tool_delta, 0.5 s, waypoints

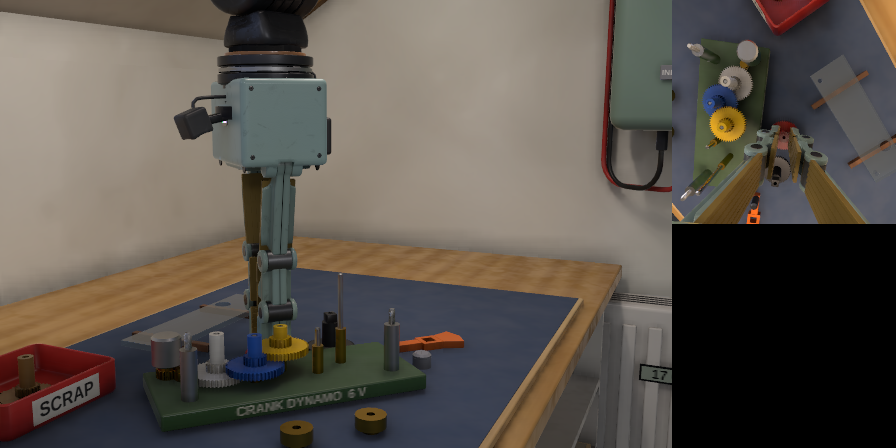R -66 218 712, 0 100 0, -38 0 93, 16. Camera 259, 0 16 99, 100 0 0

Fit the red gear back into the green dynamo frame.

R487406378500500500492
